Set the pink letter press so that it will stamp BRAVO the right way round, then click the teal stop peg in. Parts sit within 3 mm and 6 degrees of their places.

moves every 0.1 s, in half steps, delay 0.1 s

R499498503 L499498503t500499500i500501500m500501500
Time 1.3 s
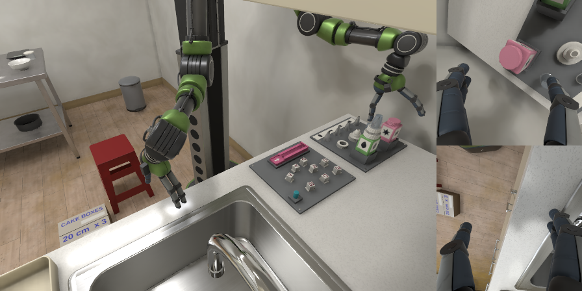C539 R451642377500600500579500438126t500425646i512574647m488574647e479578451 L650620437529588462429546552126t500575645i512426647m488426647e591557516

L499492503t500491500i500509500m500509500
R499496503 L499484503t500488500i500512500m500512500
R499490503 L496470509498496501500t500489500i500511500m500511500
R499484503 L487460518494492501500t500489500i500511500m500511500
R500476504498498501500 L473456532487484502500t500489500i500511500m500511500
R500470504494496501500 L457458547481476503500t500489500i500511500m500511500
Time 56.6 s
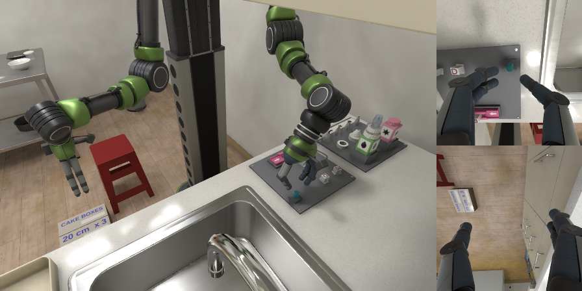C539 R384631385496600494557498418126t500425646i512574647m488574647e439579450 L549631371507600496407505462035t500527646i512474647m488475646e551558465

hold
L501506502t500495500i500504500m500504500
L501514502i500505500
L501530502t500494500i500505500m500504500
L500540504t500494500i500505500m500504500
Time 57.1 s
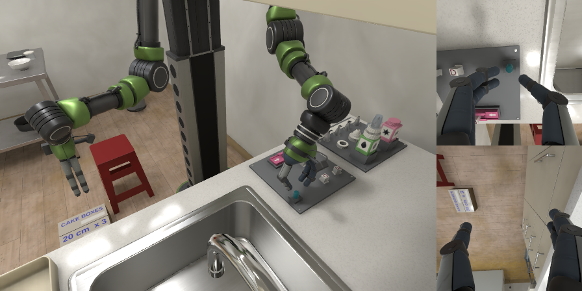C539 R384631385496600494557498418126t500425646i512574647m488574647e439579450 L549632371507600495407505462028t500523646i512478647m488478646e551558464

L500540504t500494500i500505500m500504500
L500532504500500500500t500494500i500505500m500504500
Lt500494500i500505500m500504500
L500508504t500494500i500505500m500504500
Lt500494500i500505500m500504500
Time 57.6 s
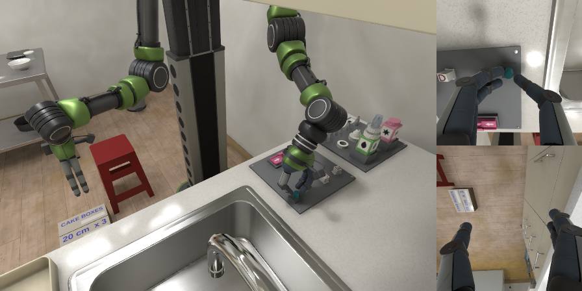C539 R384631385496600494557498418126t500425646i512574647m488574647e439579450 L549639371507600496407505463014t500514646i512484647m488483646e551556462

Lt500494500i500505500m500504500
Lt500500499i500500499m500504500
Lt500501499i500500499m500504500
Lm500504500
L501498502m500504500
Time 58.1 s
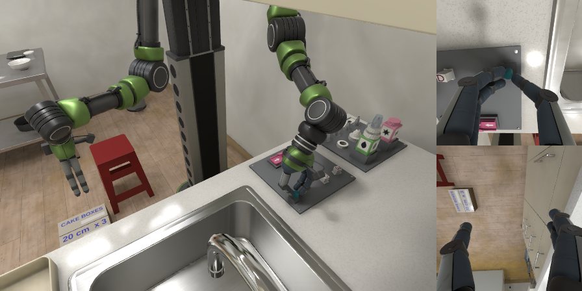C539 R384631385496600494557498418126t500425646i512574647m488574647e439579450 L549639371507600496407505463009t500513646i512485647m488488646e551556462

Lm500504500
Lm500505500
Lm500505500
Lt500497499i500502499m500501499
L500488504t500492497i500506498m500503498
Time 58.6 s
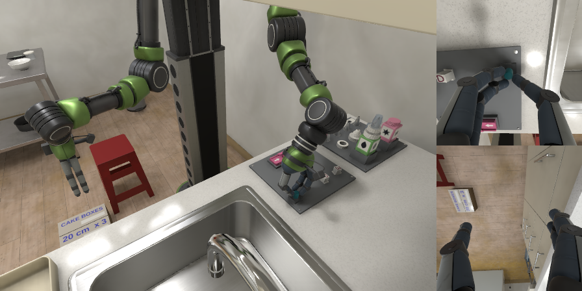C539 R384631385496600494557498418126t500425646i512574647m488574647e439579450 L549639371507600496407505463006t500513645i512485647m488494647e551555462

L500474504t500488495i500510497m500506497
L500454504500504500500t500489495i500510496m500506497
L502440508500510500500i500512496m500505498
L502442513500528500500i500513495
L500460522500556500500t500492497
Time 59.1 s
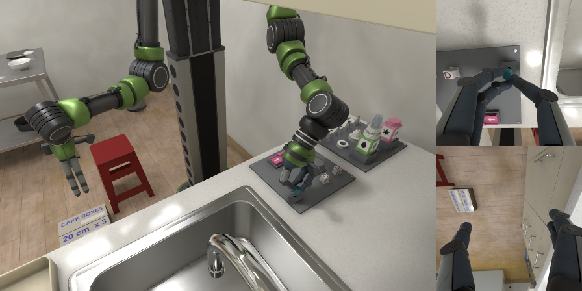C539 R384631385496600494557498418126t500425646i512574647m488574647e439579450 L549632371507600495406505465000t500509644i512485647m488499644e551558464

L501480533500584500500
L500492540500608500500
L501496542500620500500
L501498538497626499500
L500500531495626498500
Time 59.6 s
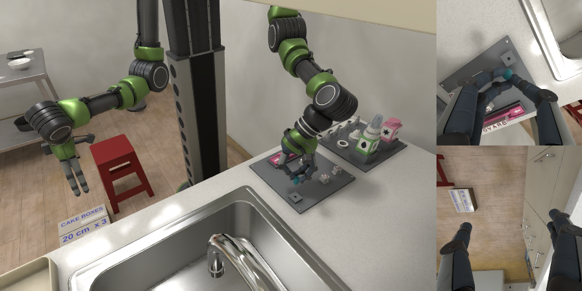C539 R384631385496600494557498418126t500425646i512574647m488574647e439579450 L549629377503600491407506536000t500509644i512485647m488499644e553554461

L501502520488626495500
L500504509484628490500
L502506499477630487500
L499506498476634483500
L500506504479638481500
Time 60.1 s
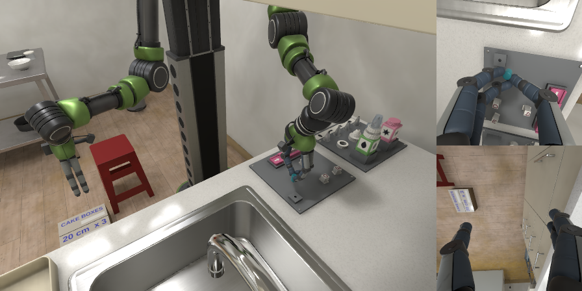C539 R384631385496600494557498418126t500425646i512574647m488574647e439579450 L549630378497598480461517590000t500509644i512485647m488499644e550552458

L498502521487642480500
L498498539497644477500
L498496562509642478500i500514495
L499492581518638477500
L497490596526632480500
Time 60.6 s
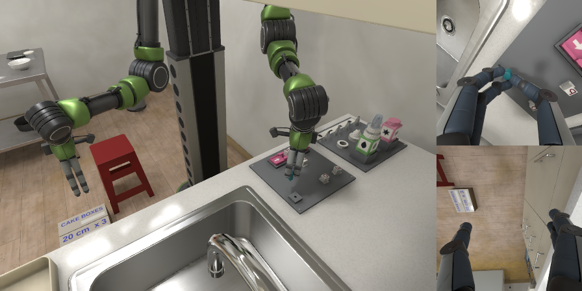C539 R384631385496600494557498418126t500425646i512574647m488574647e439579450 L549630385489598483562519576000t500509644i512485647m488499644e544561467

L498488602528626484500
L497488598525622487500
L498492589520622490500
L498494575512622494500
L499498564506622495500
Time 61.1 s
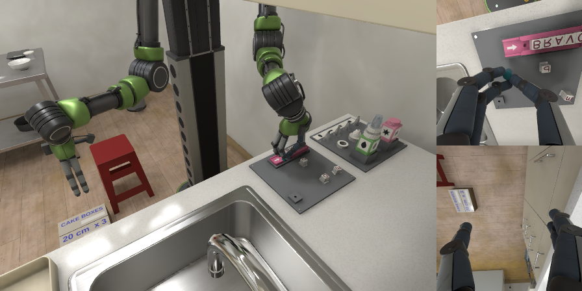C539 R384631385496600494557498418126t500425646i512574647m488574647e439579450 L548629402493600505599506512000t500509644i512485647m488499644e540573486

L501506549503608496500
L500522536501584497500
L501530524500556500500
L502530513
L502522508498514501500
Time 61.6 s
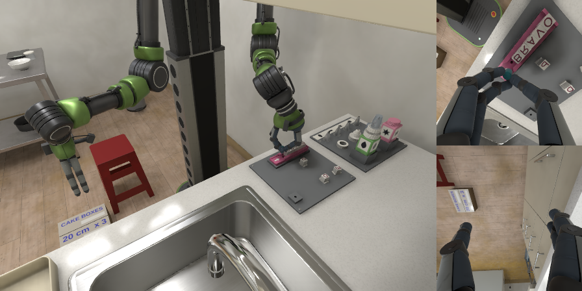C539 R384631385496600494557498418126t500425646i512574647m488574647e439579450 L548632410500600509587505452000t500509644i512485647m488499644e541578500

L503514505
L503508505
L502504504t500493497i500515494m500503499
L502502504
hold
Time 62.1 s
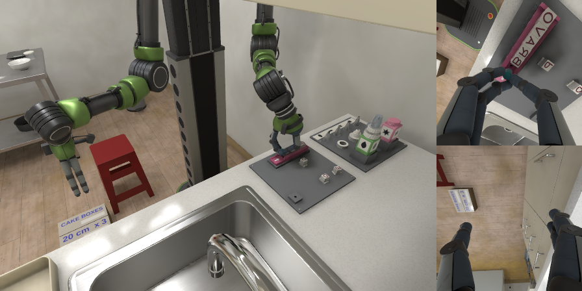C539 R384631385496600494557498418126t500425646i512574647m488574647e439579450 L548635411500600509586505448000t500509644i512485647m488499644e541579501

hold
L501500502
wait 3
L503500505
L505500506
L509502509
L509502509
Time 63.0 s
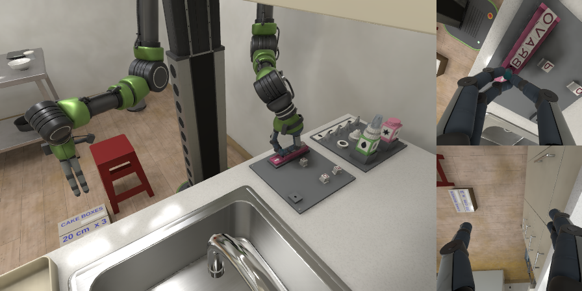C539 R384631385496600494557498418126t500425646i512574647m488574647e439579450 L549635411500600509586505448000t500509644i512485647m488500644e541579502

L509504509
L506506508
L503506505
L502506504
L501506502
